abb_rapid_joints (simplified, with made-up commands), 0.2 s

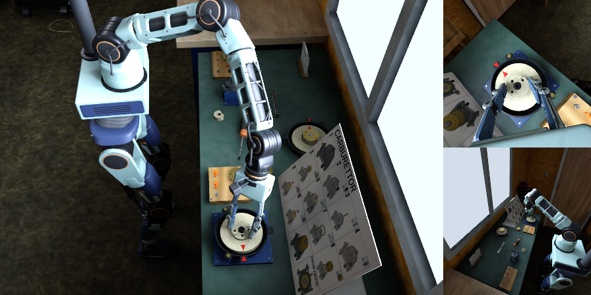R joints 19 61 -43 86 22 39 67, 358 -504 71, -22 -34 -91, -82 57 -2, 57. Torso joints 443. Camera 252 -1069 1160, 6 62 -78, 99 -10 -1
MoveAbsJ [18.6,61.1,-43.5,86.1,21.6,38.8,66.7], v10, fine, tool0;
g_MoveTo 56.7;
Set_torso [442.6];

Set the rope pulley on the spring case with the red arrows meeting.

MoveAbsJ [18.7,61.3,-43.5,86.0,21.6,38.8,66.8], v10, fine, tool0;
g_MoveTo 47.8;
